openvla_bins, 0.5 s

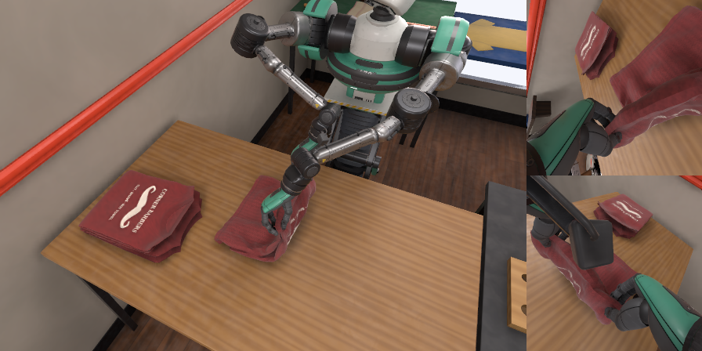R 144 4 1063, 28 82 50, -94 11 33, 3, tips 20 41 124, 23 60 127, 4 58 126, -13 52 122, -27 53 109. L 52 145 941, 21 90 38, 93 -7 -35, 2, tips 17 -42 122, 24 -60 125, 3 -60 125, -13 -55 123, -27 -56 109. Base. Camera 1746, -3 -67 -74

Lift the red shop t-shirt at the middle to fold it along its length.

156 159 144 128 128 128 0 128 129 128 128 128 128 128 128 128 128 128 128 128 128 128 156 159 143 128 128 128 0 128 128 128 128 128 128 128 128 128 128 128 128 128 128 128 128 128 128
